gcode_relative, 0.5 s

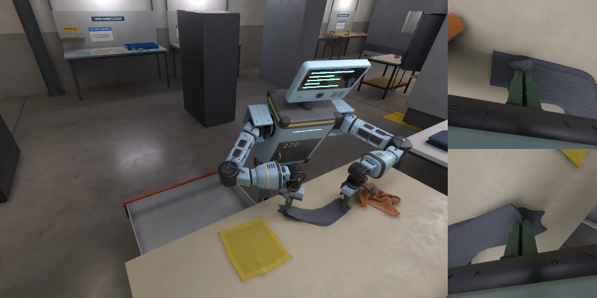R 381 -174 885, 0 -1 -100, -58 -82 1, 3. L 426 129 881, 0 0 -100, 38 -92 0, 3. Base. Camera 1110 -700 1756, -81 21 -54, 23 97 2

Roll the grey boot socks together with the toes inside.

T1 G91 G1 X-18.1 Y9.5 Z-16.2 A-4.0 B2.8 C0.2 S0.0
T2 G91 G1 X-22.8 Y3.1 Z-31.4 A0.0 B0.0 C0.0 S0.0
